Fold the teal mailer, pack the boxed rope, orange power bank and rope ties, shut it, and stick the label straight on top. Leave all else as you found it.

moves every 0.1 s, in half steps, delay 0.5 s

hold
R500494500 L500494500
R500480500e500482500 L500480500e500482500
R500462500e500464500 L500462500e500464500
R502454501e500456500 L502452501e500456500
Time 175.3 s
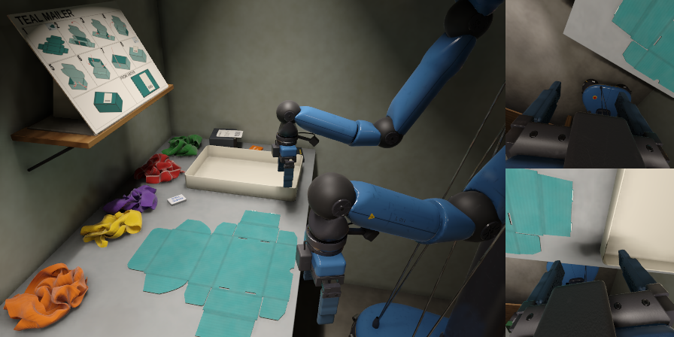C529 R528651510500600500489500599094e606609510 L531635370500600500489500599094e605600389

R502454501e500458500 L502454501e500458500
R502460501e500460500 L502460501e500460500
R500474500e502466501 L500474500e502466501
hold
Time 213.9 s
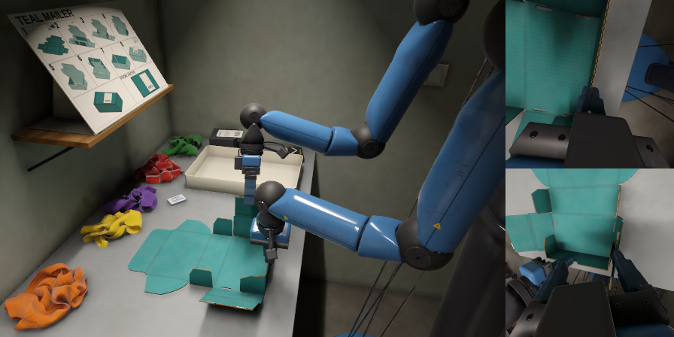C529 R496641461497595470488529595080e576599474 L512667431503598521598502481003e576603374

R465532519521432515500 L502500501
R463532518521432515500
R464538516521436515500
R471560514517446512500
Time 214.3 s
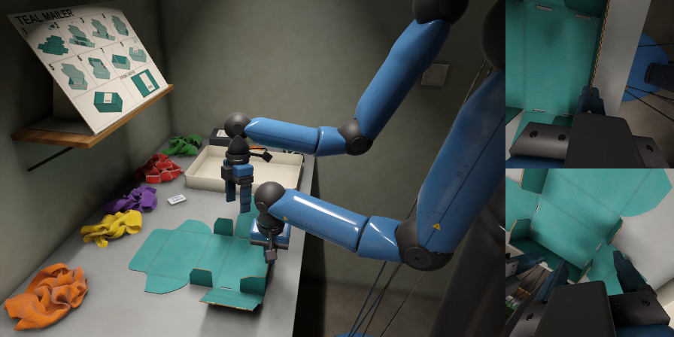C529 R487650465499599485439511578076e568596473 L512667430504598520598500479003e576603374

R483582509512460508500
R493580502507478506500
R502562501
R504534499
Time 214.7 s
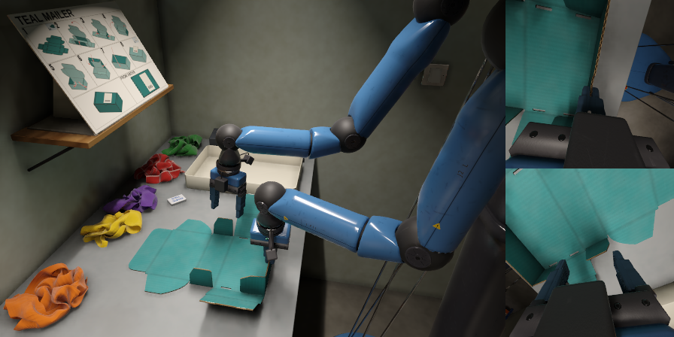C529 R479657469492600498408493538076e563594472 L512667431504598521598501479003e576603374

R502510499
hold
hold
hold
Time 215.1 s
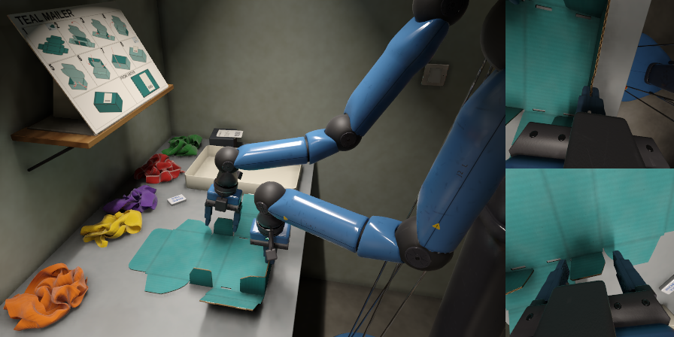C529 R477674470488599503402488519076e560592471 L512667431504598521598500479003e576603374

hold
R502500501
R504498499
hold
hold
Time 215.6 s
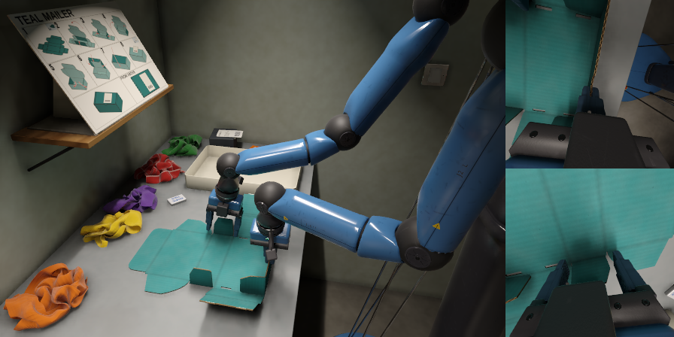C529 R477675470488599503403488519076e560592471 L512667431504598521598501479003e576603374

hold
R506500500 L502504501
R513500500500502500500 L502508501
R517500499 L502510501
R515500498
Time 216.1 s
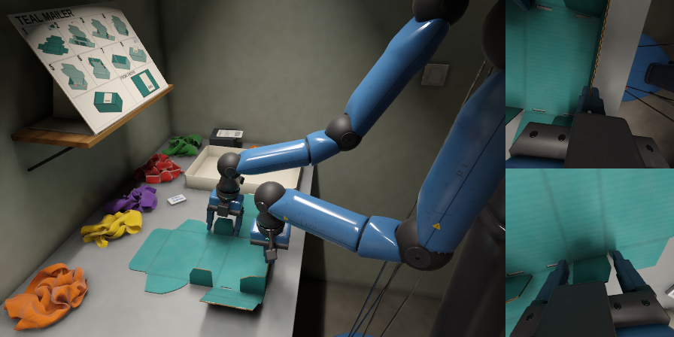C529 R478675470488599502403488519076e561593471 L512667431504598521598501479003e576603374

R515500498502500509500
R516496496504500520497
R520492498505500525500 L500510500
R522490496504500522500
R523488494500500506500
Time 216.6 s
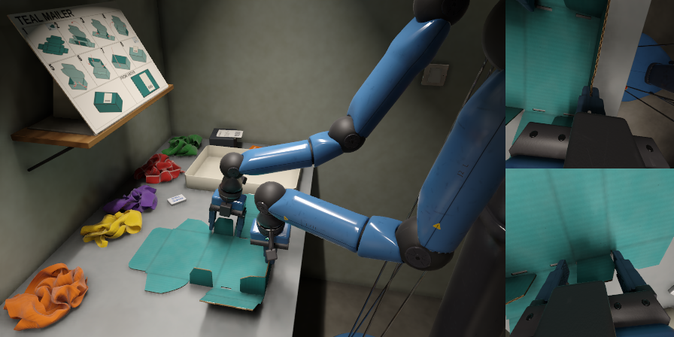C529 R480674470487599503403487520077e565594471 L512667431504598521598501479003e576603374

R525486495497500489500
R525484495495500475500
R527482494493500467500
R529482494493500462500
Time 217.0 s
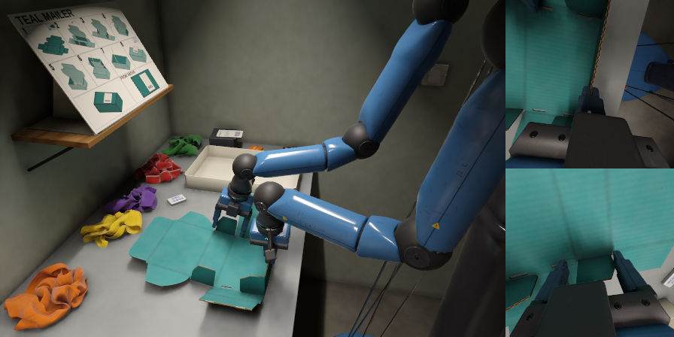C529 R483673469472596506406471520075e579600471 L513667431505598521597500477003e576603374

R533482493493500462500
R538484493493500469500
R540490493495500475500
R542498492496500484500
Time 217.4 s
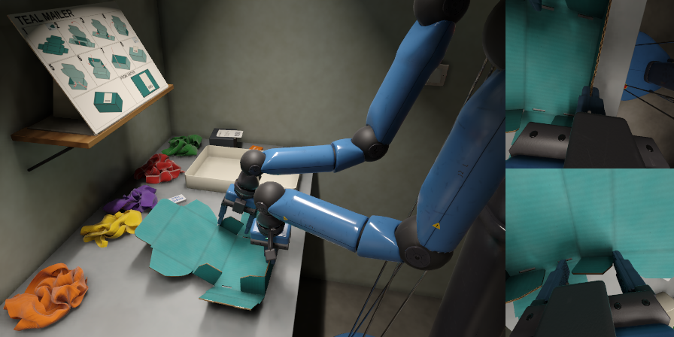C529 R487669468480598504404479520076e576599471 L513667431505598520597500477003e576603374

R544504492
R546510493500500500500
R540516493501500504500
R525514495501500502500
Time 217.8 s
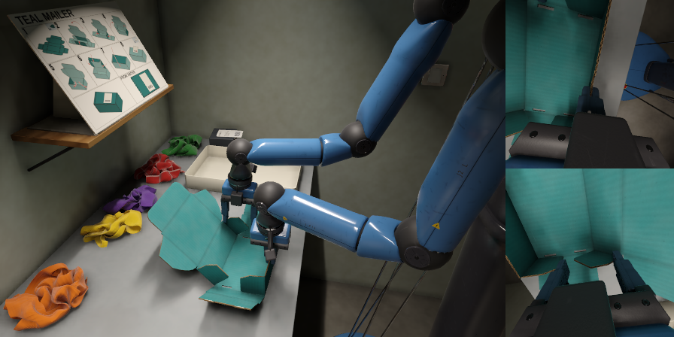C529 R492663467502600500402502521075e571597471 L513667431505598520597500477003e575603374

R511510499
R502508501499500498500
hold
hold
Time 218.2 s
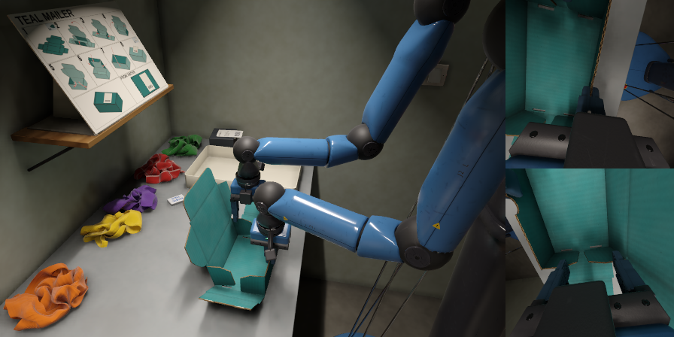C529 R501663465502600500402502521074e580601471 L513667431505598521597500477003e575603374

R502510499499502496500 L496506501500494500511
R503512497499504496500 L496502501
R504514495499504496500
R504516493497504495500 L496500501500496500514
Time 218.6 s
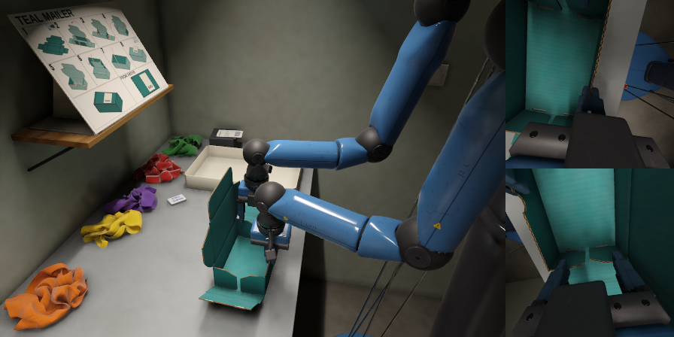C529 R503663465500600500402500521074e582601471 L513667431505598521597500477003e576603374

L498500499
L496494499500496500500
L492460491498490499500
L487426481499480496500
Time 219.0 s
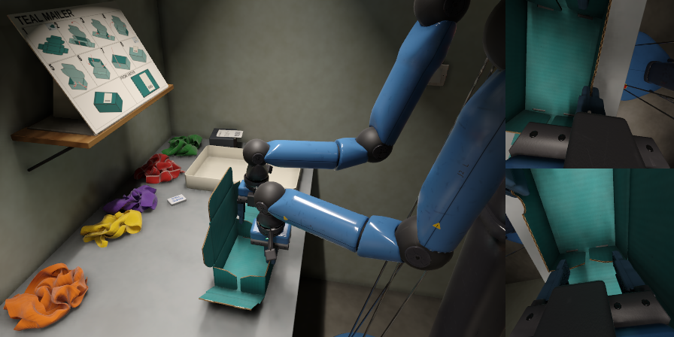C529 R503664465500600500403500523074e582601471 L513668431505598521597500477011e576603374

L474434463500458492500
L460462444499438489497
L454476436498430487500
L454482432498430487500
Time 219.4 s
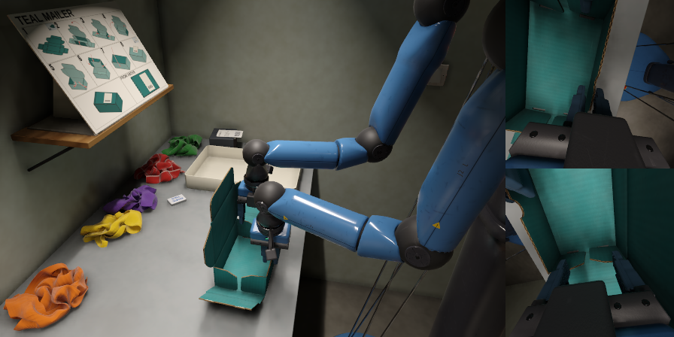C529 R503664464500600500403500525074e582601471 L513666430505598520598500480018e576603374

L454490425500432485500
L451496419503434484500
L453504413505438483500
L454512409507440483500
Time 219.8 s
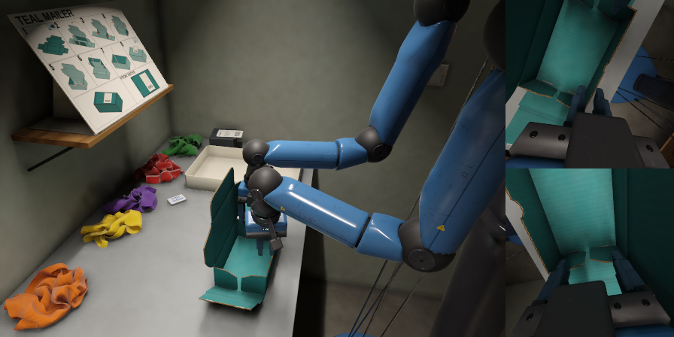C529 R503664464501600500403500525074e582601471 L506654421503598521598493516018e575603372

L454514409507442483500
L456514411507444483500
L460526425509448484500
L469542445508456486500
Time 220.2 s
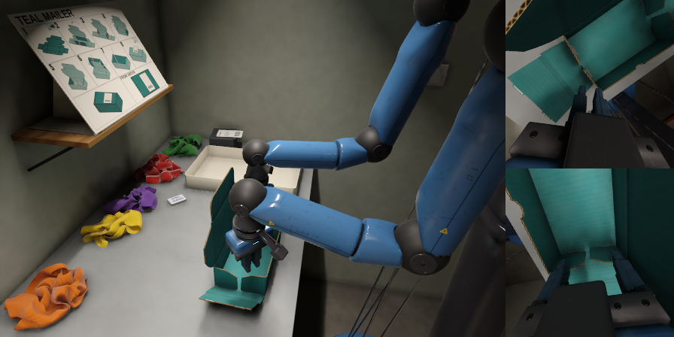C529 R503664464501600500403500525074e582601471 L497651404503597524576482563015e571603370

L484556478507474492500
L498556514505492497500
L508530536
L510498543
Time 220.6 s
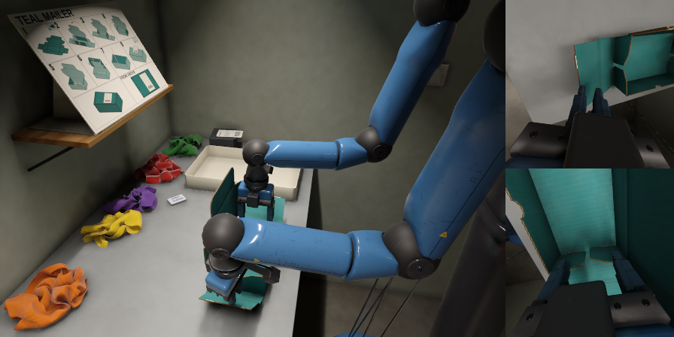C529 R503664464501600500403501525074e582601471 L487655384503595532539469587015e564602366

L509478540
L507468538
L507466540
L508470542
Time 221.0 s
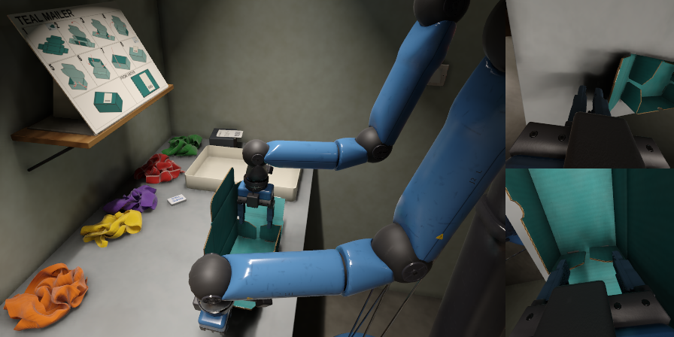C529 R503664464501600500403501525074e582601471 L485666381503592538522462590015e562601365

L510474543498500499500
L508478544495500503511
L506484543484500506500
L506488542474500509522
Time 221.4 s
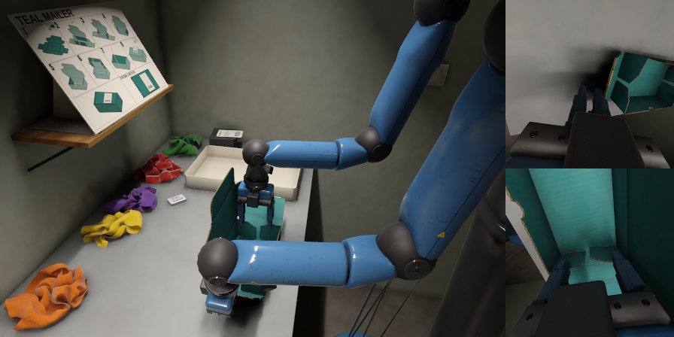C529 R503664464501600500403501525074e582601471 L487660390502593537523463590015e566602367

L507496540471498512500
L505506539470498516513
L503518539475498520500
L504528537482500524506
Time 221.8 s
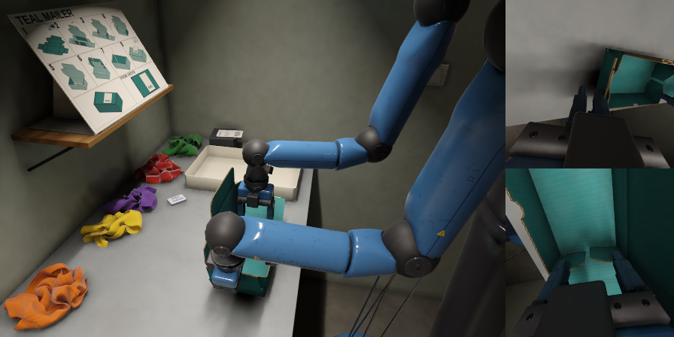C529 R503664464501600500403501525074e582601471 L489654400501594534523467592016e568602370

L501538532492500525500
L498544529499500525500
R503516497499500498500 L488546526505500526500
L479546523508500528489
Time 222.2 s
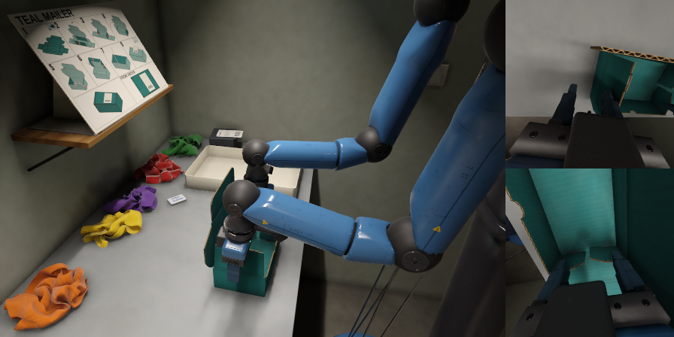C529 R503664464501600500403501525074e582601471 L491654409490599512524491597049e571603373

L475546515508500530500
R504516499 L472544510509500532483
L472544508509500534500
L477538506507500533465
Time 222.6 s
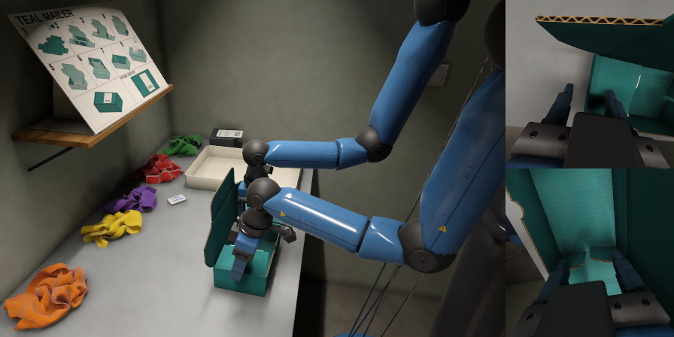C529 R503664464501600500403501525074e582601471 L491662415471595507524501597054e578604371

L485522500502500521500
L493512494493500508500
L495510490486498504500
L493508488482496505500
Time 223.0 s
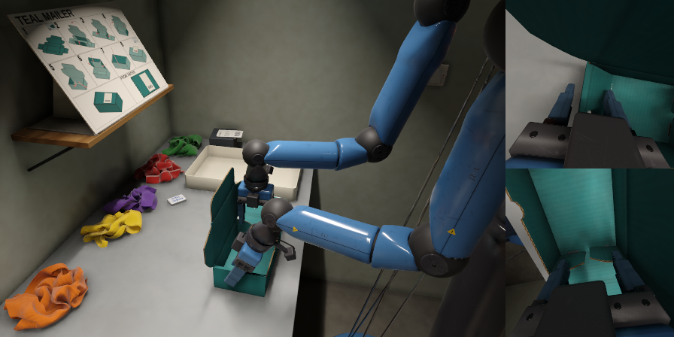C529 R503664464500600500403500525074e582601471 L486671419450585513524500597038e582604369

L493506483477496506500
L493506481475496505490
L492506485480496502490
L494506492485498502493
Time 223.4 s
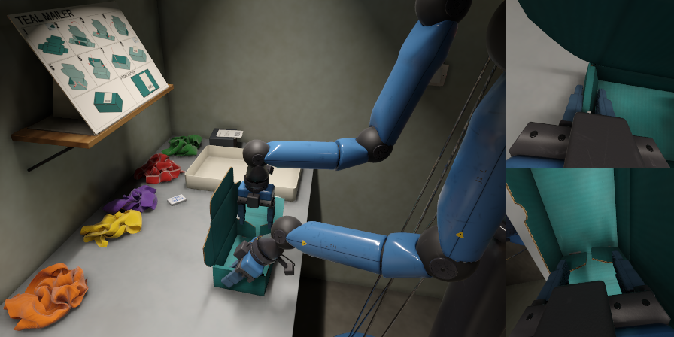C529 R503663463501600500403501525074e582601471 L484673419439578515526501597025e583604368

L493506494489498501492
L495506494492498500492
hold
hold
